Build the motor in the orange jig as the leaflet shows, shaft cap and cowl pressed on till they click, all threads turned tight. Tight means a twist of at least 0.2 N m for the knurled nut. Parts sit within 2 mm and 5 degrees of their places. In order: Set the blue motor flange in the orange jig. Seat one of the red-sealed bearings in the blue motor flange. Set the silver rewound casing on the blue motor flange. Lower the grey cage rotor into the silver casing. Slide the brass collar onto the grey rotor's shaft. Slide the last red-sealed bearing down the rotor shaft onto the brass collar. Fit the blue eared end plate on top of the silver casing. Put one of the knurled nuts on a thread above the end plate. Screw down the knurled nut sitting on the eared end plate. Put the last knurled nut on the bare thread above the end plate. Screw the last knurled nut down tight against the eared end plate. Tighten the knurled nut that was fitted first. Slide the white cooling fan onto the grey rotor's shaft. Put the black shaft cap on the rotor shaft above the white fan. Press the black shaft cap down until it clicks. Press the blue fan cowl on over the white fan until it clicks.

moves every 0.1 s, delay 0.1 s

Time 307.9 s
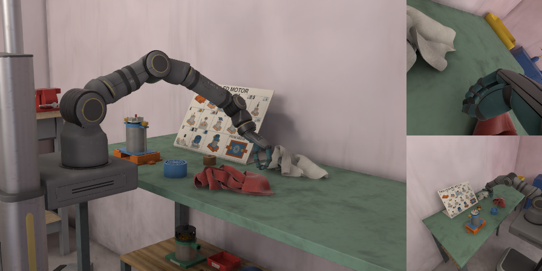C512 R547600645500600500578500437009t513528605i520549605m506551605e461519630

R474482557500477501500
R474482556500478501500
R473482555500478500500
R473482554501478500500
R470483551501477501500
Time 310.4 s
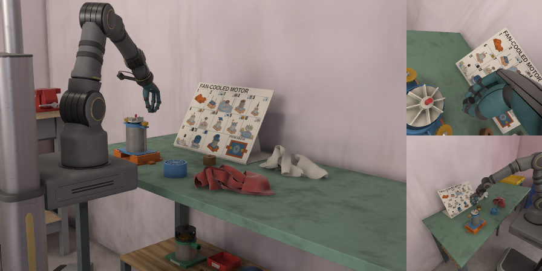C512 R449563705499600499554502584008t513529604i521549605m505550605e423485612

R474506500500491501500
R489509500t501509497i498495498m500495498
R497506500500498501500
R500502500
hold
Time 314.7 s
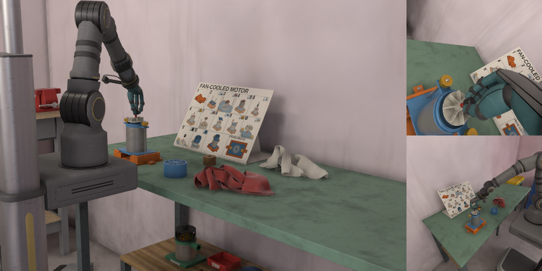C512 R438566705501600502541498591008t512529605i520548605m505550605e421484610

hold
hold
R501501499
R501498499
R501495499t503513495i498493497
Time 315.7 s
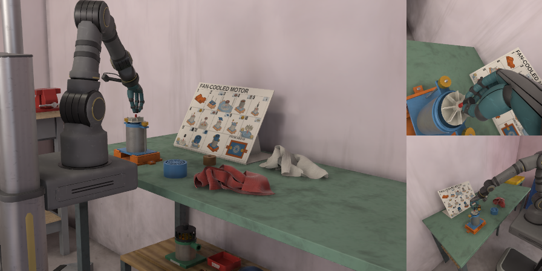C512 R438564705501600501541498591009t513528604i520549605m505550605e420484609

hold
hold
R502500500
hold
R502500499
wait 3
R500502500500500499500
R498505501501500498500
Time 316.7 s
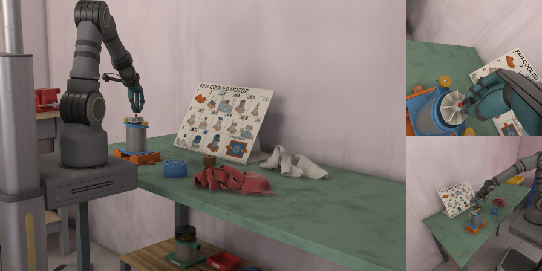C512 R438564705501600501541498591009t513528604i520549605m505550605e420483609

R498507501501500498500
R499508500
hold
hold
Rt500510497
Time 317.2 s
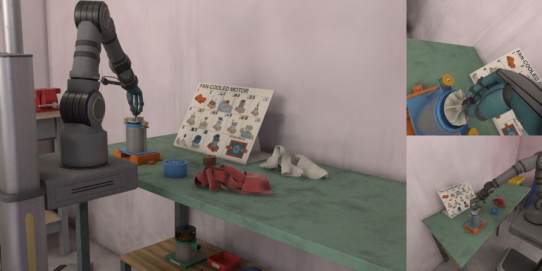C512 R437567705503600502541497591009t513528604i520549605m505550605e420484610

hold
hold
R501503500
R501506500
R501506500
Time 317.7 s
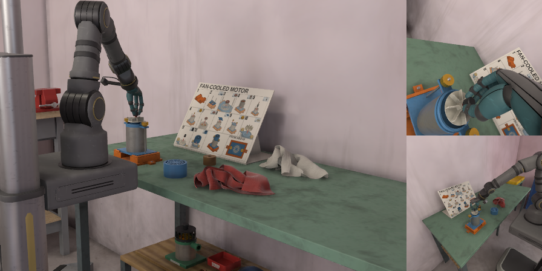C512 R437567705503600502541497591009t513528604i520549605m505550605e420484610

hold
R501501499
Rt500512497i499494498m500494498
Rt501513496i499493498
Rm500493497
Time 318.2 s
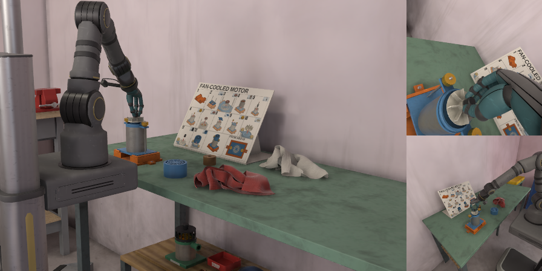C512 R437568705503600502541497591008t512528604i520549605m505550605e420484611

Rt500507498i499496499m500497499
Rt500499500i499500500m499500500
Rt500499500i500501500m500501500
Rt500499500i500502500m500502500
Rt500498500i500503500m500502500
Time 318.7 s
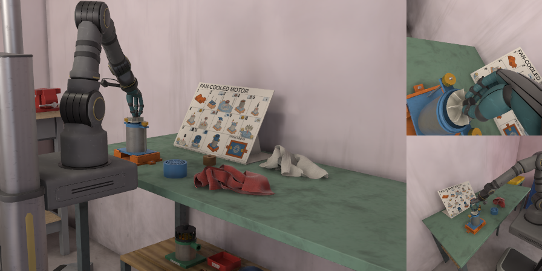C512 R437568705503600502541497591011t512527605i520550605m505551606e420484611

Rt500497500i500503500m500503500
Rt501495500i500505500m500505500
Rt501497500m500504500
Ri500503500
hold
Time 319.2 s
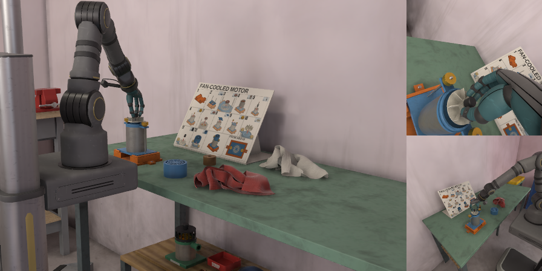C512 R437569705503600502541497591021t513522605i520556605m505557606e420484611

R501496500
R501489500
R501482500
R501479499
R500482499
R501489499
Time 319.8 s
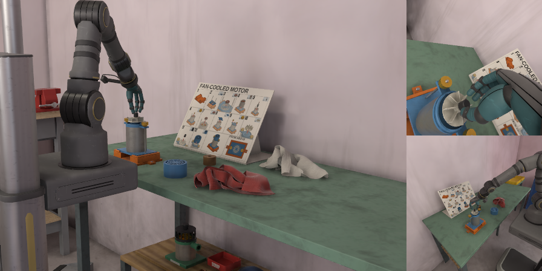C512 R437564705503600502541497591022t513522605i520556605m505557606e420483609

hold
hold
hold
Ri500501500
Rt513505500i501511501m501504501
Rt533520493i502533497m501521503
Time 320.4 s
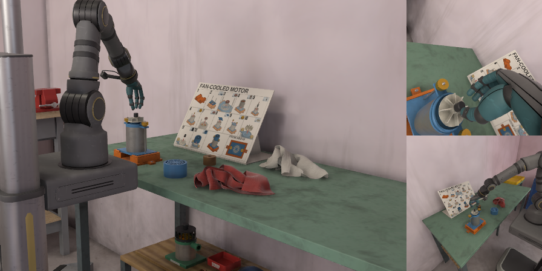C512 R437561705503600502541497591022t513522605i520557605m505557606e419483608

Rt541536480i502551485m500548497
Rt529547468i501548478m498558485
Rt503549462i500531480m498548477
Rt489533474
Rt490514490i500504496m499507494
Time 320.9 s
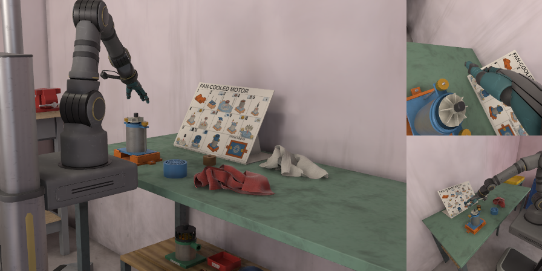C512 R437561705503600502541497591029t558579567i522617585m504623592e419483608

Rt496500502i497492508m499493506
Rt498488509i492467522m499463518
Rt491477511i492440523m500426504
Rt481467506i496435512m502424472
Rt473463496i500456501m502451458
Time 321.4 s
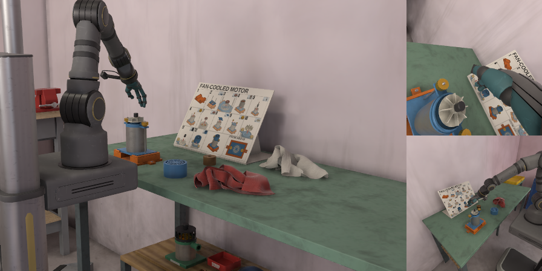C512 R437561705503600502541497591000t543570574i513575607m503568603e419483608

Rt481473495m502484469
Rt489485496
Ri500498499m500499496
Rt498499499
Rt499499499
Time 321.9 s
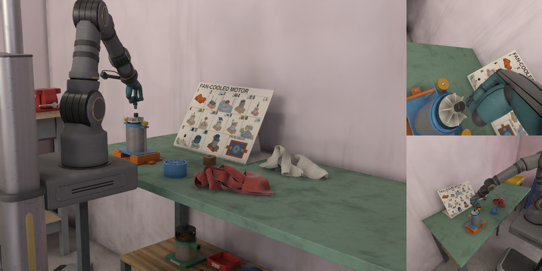C512 R437561705503600502541497591000t520538568i514541605m505537563e419483608

Rt499499499
hold
R501500500t499500500
R503504500499500502500t499500500i500501501
R504508501498500504500t499500500
R504511500t499500500
R503511500t499500500
